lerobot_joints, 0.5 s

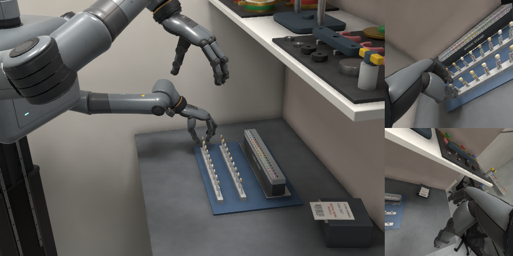R joints 97 33 -54 92 -116 102 -108, 496 95 470, 0 0 -100, 100 0 0, 96, tips 17 -13 122, 29 106 123, 6 107 125, -18 107 121. L joints -39 13 17 124 7 -50 25, 316 509 71, 10 6 -99, -81 -58 -11, 24, tips 23 -30 124, 25 -64 124, 6 -76 125, -15 -76 121. Torso joints 807. Base. Camera 890 -783 804, -38 81 -44, 91 41 -4
{"right_j1.pos": 96.5, "right_j2.pos": 32.5, "right_j3.pos": -53.9, "right_j4.pos": 92.0, "right_j5.pos": -115.6, "right_j6.pos": 102.0, "right_j7.pos": -107.6, "right_grip.pos": 100, "right_thumb_x.pos": 16.8, "right_thumb_y.pos": -12.7, "right_thumb_z.pos": 121.9, "right_index_x.pos": 29.1, "right_index_y.pos": 106.0, "right_index_z.pos": 123.5, "right_middle_x.pos": 5.6, "right_middle_y.pos": 107.0, "right_middle_z.pos": 124.6, "right_ring_x.pos": -18.0, "right_ring_y.pos": 106.8, "right_ring_z.pos": 121.1, "left_j1.pos": -38.9, "left_j2.pos": 13.1, "left_j3.pos": 17.0, "left_j4.pos": 123.9, "left_j5.pos": 7.5, "left_j6.pos": -49.6, "left_j7.pos": 24.8, "left_grip.pos": 25, "left_thumb_x.pos": 22.9, "left_thumb_y.pos": -29.6, "left_thumb_z.pos": 124.1, "left_index_x.pos": 25.1, "left_index_y.pos": -64.3, "left_index_z.pos": 124.4, "left_middle_x.pos": 5.6, "left_middle_y.pos": -76.0, "left_middle_z.pos": 124.5, "left_ring_x.pos": -15.2, "left_ring_y.pos": -75.8, "left_ring_z.pos": 120.7, "t1.pos": 807.3, "forward.pos": 0.0, "left.pos": 0.0, "turn_left.pos": 0.0}

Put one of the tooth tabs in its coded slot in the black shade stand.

{"right_j1.pos": 96.5, "right_j2.pos": 32.5, "right_j3.pos": -53.9, "right_j4.pos": 92.0, "right_j5.pos": -115.6, "right_j6.pos": 102.0, "right_j7.pos": -107.7, "right_grip.pos": 100, "right_thumb_x.pos": 16.8, "right_thumb_y.pos": -12.7, "right_thumb_z.pos": 121.9, "right_index_x.pos": 29.1, "right_index_y.pos": 105.9, "right_index_z.pos": 123.5, "right_middle_x.pos": 5.6, "right_middle_y.pos": 107.0, "right_middle_z.pos": 124.6, "right_ring_x.pos": -18.0, "right_ring_y.pos": 106.8, "right_ring_z.pos": 121.1, "left_j1.pos": -38.2, "left_j2.pos": 12.1, "left_j3.pos": 16.3, "left_j4.pos": 120.9, "left_j5.pos": 6.3, "left_j6.pos": -47.0, "left_j7.pos": 24.5, "left_grip.pos": 18, "left_thumb_x.pos": 22.9, "left_thumb_y.pos": -36.6, "left_thumb_z.pos": 124.1, "left_index_x.pos": 24.1, "left_index_y.pos": -58.3, "left_index_z.pos": 124.4, "left_middle_x.pos": 5.6, "left_middle_y.pos": -76.0, "left_middle_z.pos": 124.3, "left_ring_x.pos": -15.5, "left_ring_y.pos": -75.6, "left_ring_z.pos": 120.7, "t1.pos": 807.3, "forward.pos": 0.0, "left.pos": 0.0, "turn_left.pos": 0.0}
